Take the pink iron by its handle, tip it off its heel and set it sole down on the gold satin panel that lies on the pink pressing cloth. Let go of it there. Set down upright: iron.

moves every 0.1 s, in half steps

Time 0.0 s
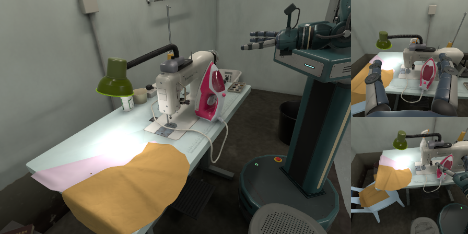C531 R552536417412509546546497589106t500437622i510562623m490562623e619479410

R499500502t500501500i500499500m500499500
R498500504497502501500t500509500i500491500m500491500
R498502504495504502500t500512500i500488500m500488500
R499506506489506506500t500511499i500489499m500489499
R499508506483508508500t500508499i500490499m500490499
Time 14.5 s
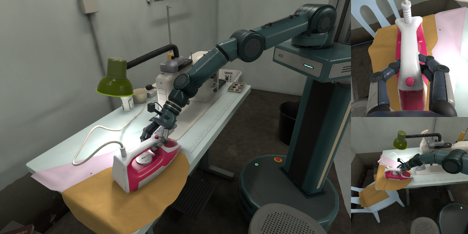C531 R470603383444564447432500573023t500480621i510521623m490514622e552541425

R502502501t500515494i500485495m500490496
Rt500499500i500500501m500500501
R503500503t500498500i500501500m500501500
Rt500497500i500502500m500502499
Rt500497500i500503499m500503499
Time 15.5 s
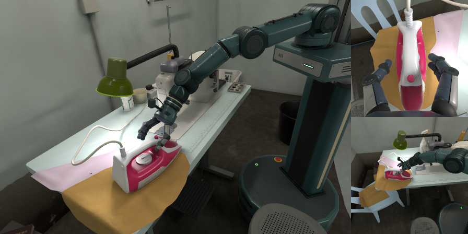C531 R471599384444564447432500573073t500457623i510543624m490545623e553538425

R519434517
R525424524
R529420528
R530422531
R529436528
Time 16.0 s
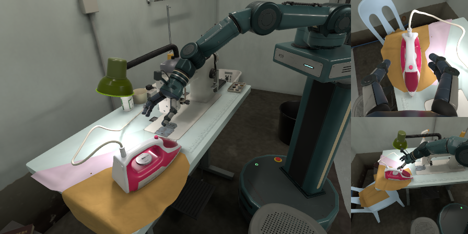C531 R478579390443564448432499573075t500455623i510544624m490545623e561521426

R523450523
R517466516
R510478511
hold
R503496503
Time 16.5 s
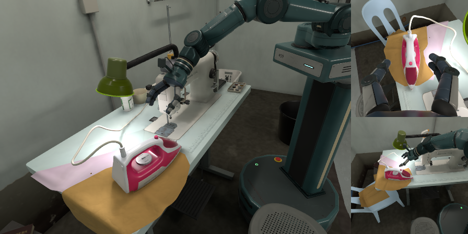C531 R481573393444564448432500573075t500455623i510544624m490545623e565514428

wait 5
R504496502
hold
hold
hold
hold
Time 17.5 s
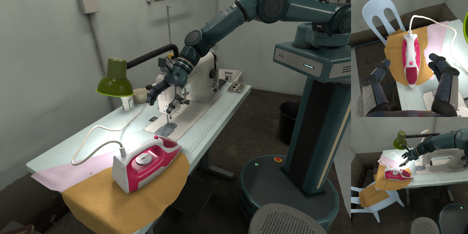C531 R481573393444564448432500573075t500455623i510544624m490545623e566514428

hold
hold
hold
hold
hold
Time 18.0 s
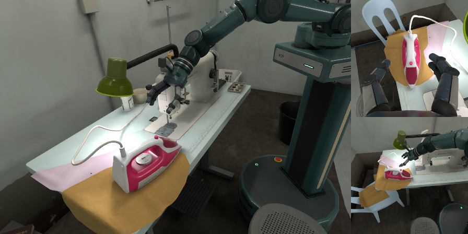C531 R481573393444564448432500573075t500455623i510544624m490545623e566514428

done
